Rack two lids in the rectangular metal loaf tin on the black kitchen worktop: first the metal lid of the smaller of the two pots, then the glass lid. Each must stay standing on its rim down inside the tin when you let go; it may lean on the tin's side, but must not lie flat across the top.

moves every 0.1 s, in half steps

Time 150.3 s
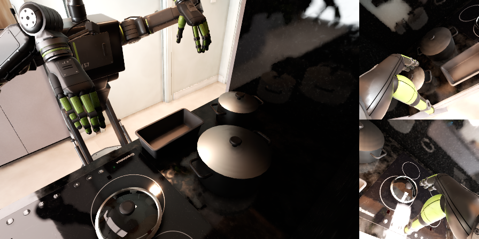C538 R449582359500600501565501424096t515488623i521606624m504606625r487607622l472604602e369576374 L512568445500600500435499576096t515512623i521394624m504394625r487393622l472396602e518553529

R498498502 L498498502
hold
Li501500500r500511501l500502501
Li502500500m501500500r500542494l502524507
Lm502500500r502564467l506554496
Lr503552448l507562468
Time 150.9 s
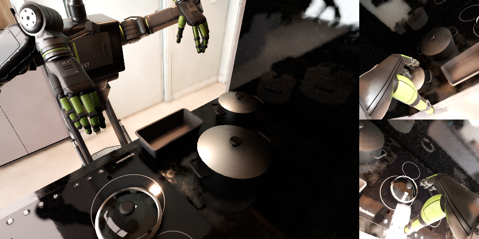C538 R449582359500600501565501424096t515488623i521606624m504606625r487607622l472604602e369576374 L512568445500600501435499576096t515512623i523395624m505394625r488436614l474422609e518553529

Li501500500r502525456l504539454
Ll502512462
hold
Lr500499495l501500494
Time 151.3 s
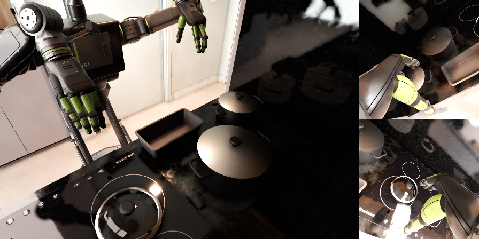C538 R449582359500600501565501424096t515488623i521606624m504606625r487607622l472604602e369576374 L512568445500600500435499576096t515512623i524395624m506394625r490461571l479461562e518553529

Lr500500498l500500498
Ri501500500r500489501l500498501 Lr500500498l500500499
Ri502500500m501500500r500458494l502476507 Lr500500498
Rm502500500r502436467l506446496 Lr500500498
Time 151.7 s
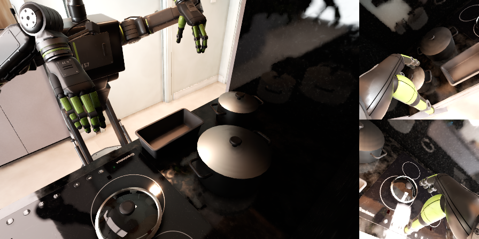C538 R449582359500600501565501424096t515488623i522605624m504606625r487591622l472598605e369576374 L512568445500600500435499576096t515512623i524395624m506394625r490460568l479461560e518553529

Rm502500500r503448447l507438468
Ri501500500r502475456l504461454 Lr500500499
Rl502488462
hold
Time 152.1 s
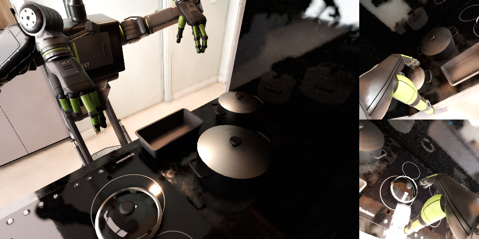C538 R449582359500600501565501424096t515488623i524605624m506606625r490539571l478539565e369576374 L512568445500600500435499576096t515512623i524395624m506394625r490460566l479461560e518553529

Rt500501500i500499500m500499500r500501495l501500494 Lt500499500i500501500m500501500
R498500498502502496500t500512501i500485501m500488500l500500498 L500500500502498498500t500488501i500515501m500512500
R499502494505504492500i500485501 L502502500505496492500i500515501
R501512486511506487500t500513501i500488500m500488500 L512506497511494487500t500486501i500512500m500512500
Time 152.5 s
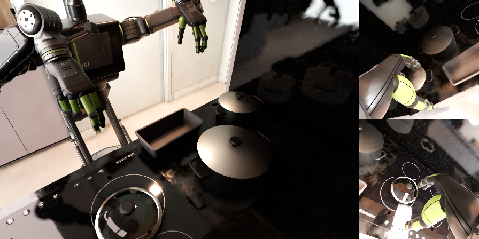C538 R449582359502600502564500423089t515494624i524596626m506600625r490540567l479539560e368577374 L513568445501600502434499575089t515506624i524404626m506400625r490460566l479461560e518553528

R504524476516508481500t500506500m500495500 L523514492517490483500t500495500m500505500
R511534465518508474500t500504500m500495500 L535524489520488480500t500496500m500505500
R515542459520510472500t500505500i500498500m500498500r500500499 L545532486522488478500t500495500i500502500m500502500
R514546457520512472500t500501500i500500501m500498500 L553534487522488476500t500498500i500500501m500502500
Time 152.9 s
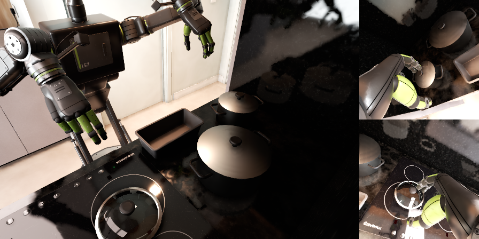C538 R452590352520597516559501419071t515504624i523589625m506591625r490540566l478539560e364585374 L522573443516597518428499569071t515496624i524411625m506410625r490460566l479461560e518551521

R516548456518510472500i500501500 L557536489524488478500i500499500
R518552454518510470500t500499500i500501500 L559540489524488478500i500499500
R518554452518512470500 L561542487524486478500t500501500
R518556454516512471500 L561542487524486478500e494506452
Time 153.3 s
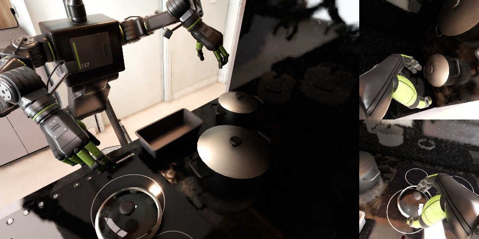C538 R458601341542587526552501415070t515504624i524589625m506590625r490540566l478539560e360595375 L536582441528588537421499561070t515495624i524411625m506410625r490460566l479461560e517552512

R518556454515512469500 L561544487526488480500e492506451
R518558456515512469500 L563544487527488482500e491514445
R518560458514510471500 L561546487527488482500e489520441
R517558462514510471500 L561548487527488482500e487524437
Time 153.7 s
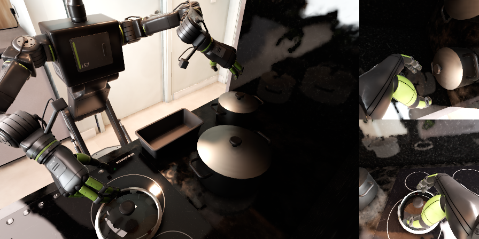C538 R463614331563571532545500411070t515504624i524589625m506590625r490540566l478539560e360606377 L550592438535574558415499553070t515495624i524411625m506410625r490460566l479461560e515555501

R513554467512510473500 L561550487527488482500
R510546477508508477500 L555548489525488484500
R505534488507506485500 L545544492523490486500
R502518498503504492500 L532536495519492488500
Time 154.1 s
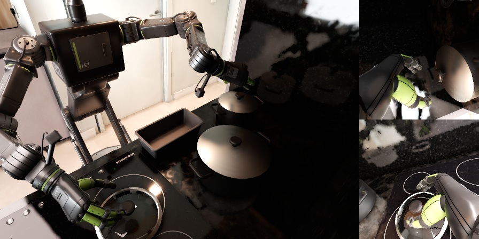C538 R466624325575557533540500408070t515504624i524589625m506590625r490540566l478539560e362613381 L562602436537556574411499545070t515495624i524411625m506410625r490460566l479461560e511562487

L518530498513496493500
L508518501506498496500
L502506504502500498500
L500500504
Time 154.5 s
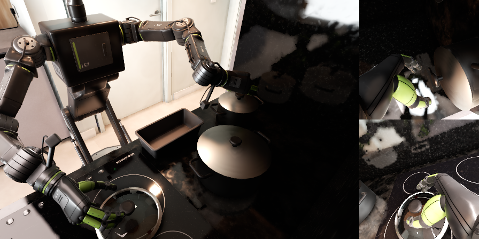C538 R466625325576556532539500408070t515504624i524589625m506590625r490540566l478539560e361614381 L565606435537550579409500542070t515495624i524411625m506410625r490460566l479461560e510566482

hold
hold
R500498502
hold
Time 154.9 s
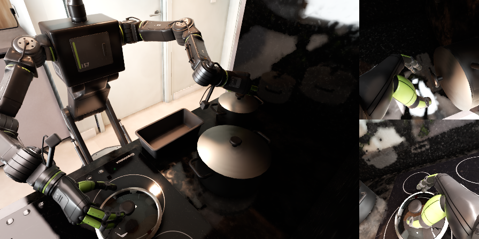C538 R466625325576556532539500408070t515504624i524589625m506590625r490540566l478539560e361614381 L565606435537550578410500543070t515495624i524411625m506410625r490460566l479461560e510567482

L499496506
hold
hold
L498502504t500499500i500501500m500501500
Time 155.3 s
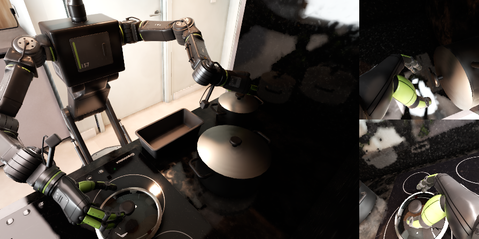C538 R466625325576556532539500408070t515504624i524589625m506590625r490540566l478539560e361614381 L565606436537550578410500543070t515495624i524411625m506410625r490460566l479461560e510566483

L501520508t500495500i500505500m500505500
L503538514
L506540518t500495500i500505500m500505500
L506534518498498500500t500499500i500501500m500501500
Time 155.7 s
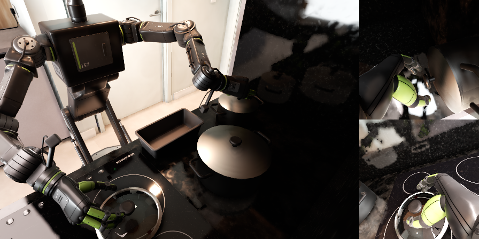C538 R466625325576556532539500408070t515504624i524589625m506590625r490540566l478539560e361614381 L566613438537550578410500543061t515491624i524415625m506415625r490460566l479461560e511570484

L503516512t500491500i500504500m500504500r500499499l500500499
Lt500497500i500503500r500499500l501500500
L498498502t500488499i500507500m500507499r500500499l500500499
Lt500502500i500501500m501501500r500500501l500500501
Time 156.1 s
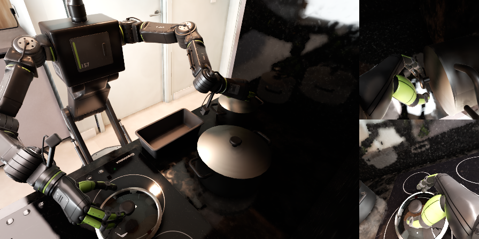C538 R466625325576556532539500408070t515504624i524589625m506590625r490540566l478539560e361614381 L566615439536550578409500542050t515485624i524420625m506419625r490460566l479461559e512571485

Lt500497500i500505500m501505500
L498500502500502500500t500498500i500505500m500504500
L500502500502502500500t500496500m500505500
L500502502t500496500i500505500m500505500
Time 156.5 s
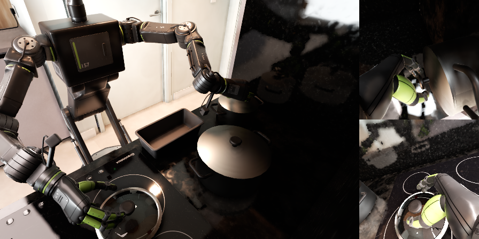C538 R466625325576556532539500408070t515504624i524589625m506590625r490540566l478539560e361614381 L566616439537550578410500543041t515481624i524425625m506424625r490460566l478461560e512571485

Lt500497500i500505500m500505500
Lt500496500i500505500m500505500
Lt500496500i500505500m499500500
Lt499500500i500505500m500499500
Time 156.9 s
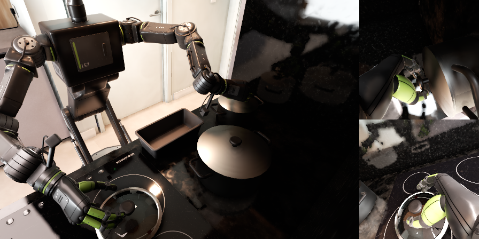C538 R466625325576556532539500408070t515504624i524589625m506590625r490540566l478539560e361614381 L566616438537550579410500543034t515478624i524430626m506428625r490460566l478461560e512571484

Lt500497499i500502499m500503499l501500499
Lt501488497i499506498m500508498r500500497l501500498
Lt501485497i499506498m500508498l501500497
Lt501484497i499507499m500508498r500500497
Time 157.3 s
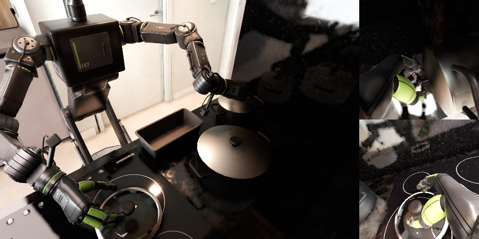C538 R466625325576556532539500408070t515504624i524589625m506590625r490540566l478539560e361614381 L566616439537550579410500543030t515477624i524433625m506430625r490460564l479461558e512571485

Lt501482496i499508498m500509497r500500497l501500497
Lt502480495i499509498m500511497r500500497
Lt502478494i498509497m499512496r500500497l501500498
Lt502477493i498509497m499513495r500500497l500500498
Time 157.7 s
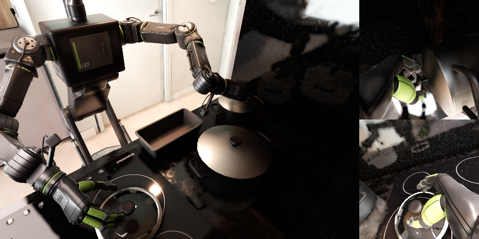C538 R466625325576556532539500408070t515504624i524589625m506590625r490540566l478539560e361614381 L566616439537550579410500543028t515475624i524435625m506429625r490460561l479461555e512571485

Lt502476492i498510497m499515495l500500498
Lt503476493r500499497l500500498
hold
L498494502i499508498r500499498l500499498
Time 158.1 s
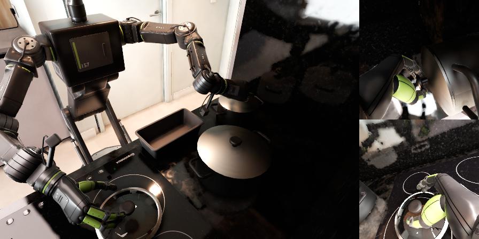C538 R466625325576556532539500408070t515504624i524589625m506590625r490540566l478539560e361614381 L566616439537550579410500543027t514475624i523437624m505429625r490460558l479461553e512571484

L496482500496500500500e496486494
L492466499494498503500
L486460495490492505500t501476493m501516495r499499499l500499499
L479462492484488505500
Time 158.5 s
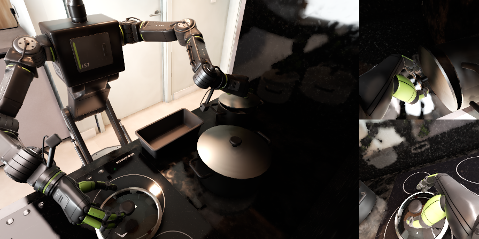C538 R466625325576556532539500408070t515504624i524589625m506590625r490540566l478539560e361614381 L565611437534554577409499540026t517474624i524438624m505429625r490459557l478460551e511567484

L475466490480486506500
L471466488476484506500t499477492i499506498m500516494r500498499l500499500
L465470485474482506500
L460472483472482506500
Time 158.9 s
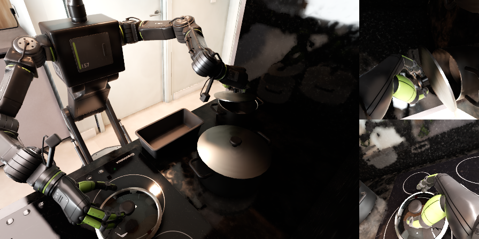C538 R466625325576556532539500408070t515504624i524589625m506590625r490540566l478539560e361614381 L558604434522568570404501529026t517474624i524437624m506429625r490457556l478458551e510564483

L456476480470480505500
L454478480468480505500t498477493
L454482480468480503500
L454484482470478501500e489482493
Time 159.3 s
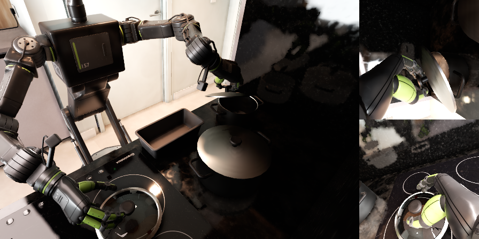C538 R466625325576556532539500408070t515504624i524589625m506590625r490540566l478539560e361614381 L548601428510583555401503514026t516474624i524438624m506429625r490457556l478458551e509562482

L452486480470480499500e487472493
L450486478470480497500e486468495
L450490480470480497500e486468495
L450492480469478495500e484468495
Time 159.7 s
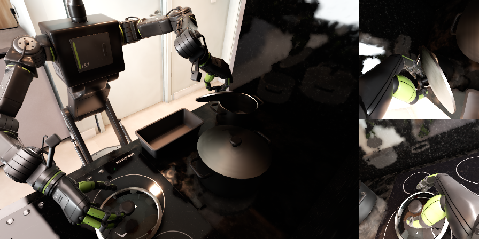C538 R466625325576556532539500408070t515504624i524589625m506590625r490540566l478539560e361614381 L537599422505593535400507497026t516474624i524438624m506429625r490457556l478458551e506555482

L450494480469478493500e481468494
L450494478471478490500e477468494
L448496478471478490500t499477492i499505499e475470488
L448498480471478488500e477478486
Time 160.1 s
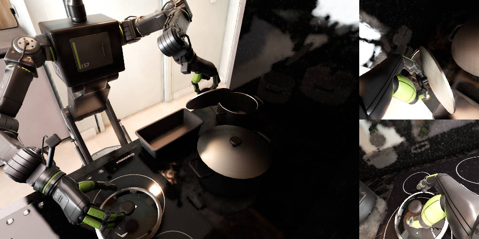C538 R466625325576556532539500408070t515504624i524589625m506590625r490540566l478539560e361614381 L526599416508599515403511479026t515474624i524438624m506429625r490457556l478458551e502548481

L448500480473478486500e478490482
L450500480475478486500e480498478
L450502480475478486500e480502474
L450506480475478484500e475504470
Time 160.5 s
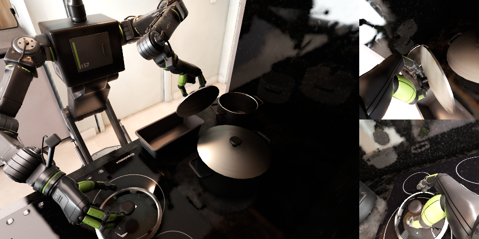C538 R466625325576556532539500408070t515504624i524589625m506590625r490540566l478539560e361614381 L515600410518598497409515460026t515474624i524438624m506429625r490457556l478458551e497546477

L450510480476478482500
L450512482478478482500
L454512482478480482500
L463514485483482483500
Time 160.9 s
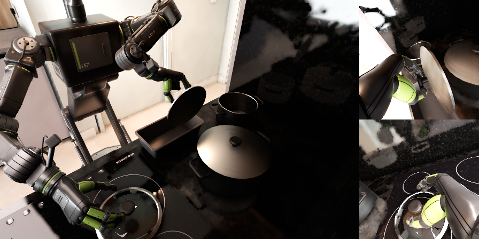C538 R466626325576556532539500408070t515504624i524589625m506590625r490540566l478539560e361614381 L504603405533593485420519443026t515474624i524438624m506429625r490457556l478458551e491548469

L473520490489488489500m500517493
L484520495494494495500
R500496504 L492510499
hold
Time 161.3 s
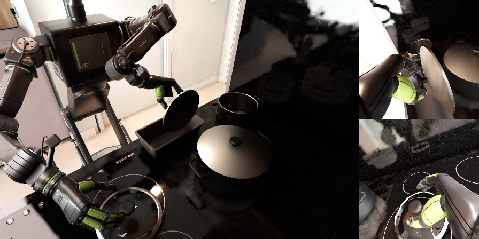C538 R466626325576556532539500408070t515504624i524589625m506590625r490540566l478539560e362614381 L500607403539590482425520437026t515474624i524438624m506429625r490457556l478458551e488551465

hold
hold
L500498504500500498500
L500502504
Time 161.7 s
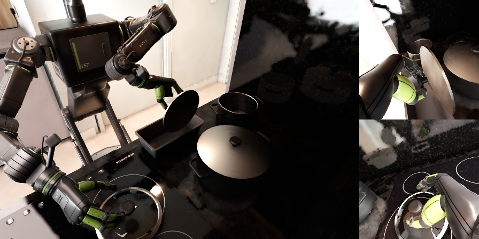C538 R466625325576556532539500408070t515504624i524589625m506590625r490540566l478539560e361614381 L500607403539590482425520437026t515474624i524438624m506429625r490457556l478458551e487551465

L500522504500500502500
L500544504502502504500
L502554504504504504500
L502554504
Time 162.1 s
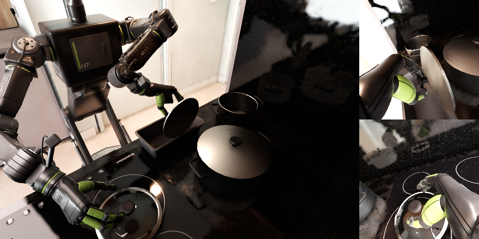C538 R466625325576556532539500408070t515504624i524589625m506590625r490540566l478539560e361614381 L500615403537591483423520439026t515474624i524438624m506429625r490457556l478458551e489556464

L502546504502502502500
L502534502
L502524502
L502520502e503528494
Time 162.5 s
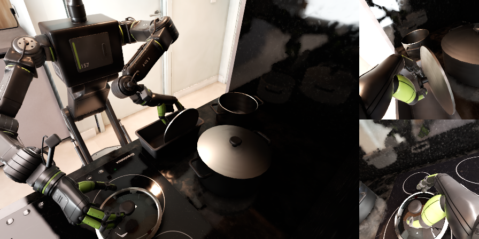C538 R466625325576556532539500408070t515504624i524589625m506590625r490540566l478539560e361614381 L501624403536592484423520440026t515474624i524438624m506429625r490457556l478458551e489562462

L502514500e502520496
L502512502e500514496
Le498508496
hold
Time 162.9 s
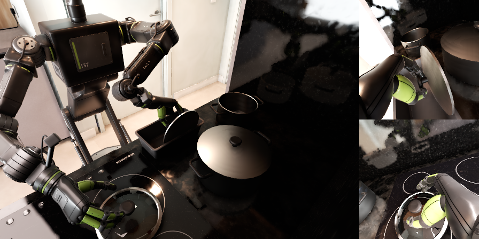C538 R465625325576556532539500408070t515504624i524589625m506590625r490540566l478539560e362614381 L501626403537592484423520440025t514474624i524438624m506429625r490457556l478458551e490564462

hold
hold
L502506502t500489497i499502499m500510497
L500506502t501500500i500501500m500501500
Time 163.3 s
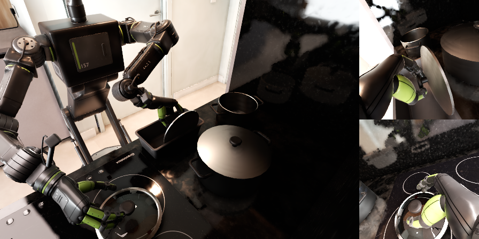C538 R466625325576556532539500408070t515504624i524589625m506590625r490540566l478539560e362614381 L501626402537592484423520440026t514474623i524438624m506429625r490457556l478458551e490564462

Lt500502500i500498500m500498500
Lt500504500i500496500m500496500
Lt500510500i501485501m500490500r500501502l500501501
Lt500520501i501475502m500479500r500504503l500500503
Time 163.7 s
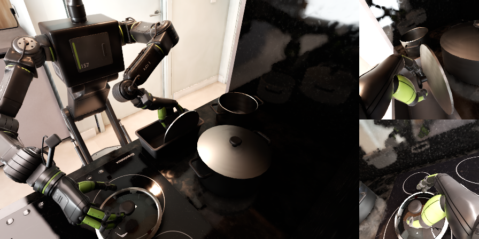C538 R466625325576556532539500408070t515504624i524589625m506590625r490540566l478539560e362614381 L501627402536592484423520440035t514478624i524433624m506424625r490457556l478458551e490565462

Lt501517501i501470500m500483500r500501505l500501503
Li499474498m500491500r500501503l501502506
L500498504i498490498m500501500r500499505
Li499504500m500503500r500501505l500500503
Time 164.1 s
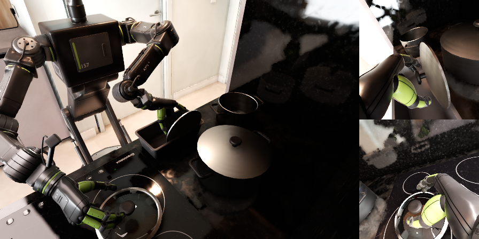C538 R466625325576556532539500408070t515504624i524589625m506590625r490540566l478539560e361614381 L501627402536592484423520440075t515495625i524401624m506408625r490459561l478461557e490565462

Li500509501r500501505l500500502
Li500507501r500500502
Lr500500501
Ll501500501
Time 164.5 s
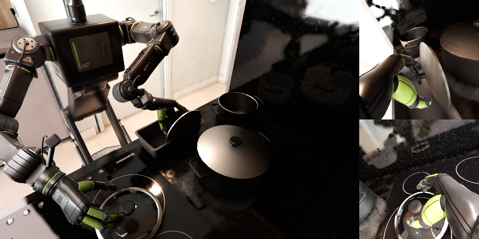C538 R466625325576556532539500408070t515504624i524589625m506590625r490540566l478539560e361614381 L501627402536592484423520440070t515495625i524410625m506410625r490460565l478461559e490565462

L498492504
L493478509
L487462511
L485454511
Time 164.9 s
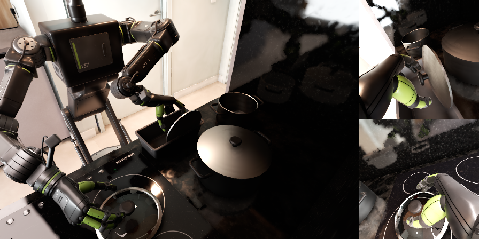C538 R466625325576556532539500408070t515504624i524589625m506590625r490540566l478539560e361614381 L500623403536592483423520440070t515495625i523410625m506410625r490460566l479460559e490562463

L485452513500504502500
L490450519500514504500
L496448526501522506500
L505444534503528508500e533452551
